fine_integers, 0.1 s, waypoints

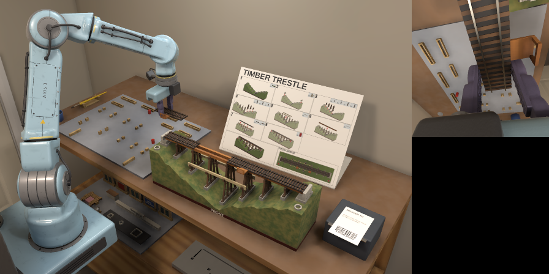R 502 -50 201, 1 -2 -100, -100 -3 -1, 33. Base. Camera -320 -878 851, 64 53 -55, 63 -78 -2
50186,-4970,20100,22539,-21787,259,3255,0,0,0

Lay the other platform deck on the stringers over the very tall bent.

47712,-14659,21100,22201,-22278,-34,2297,0,39,1
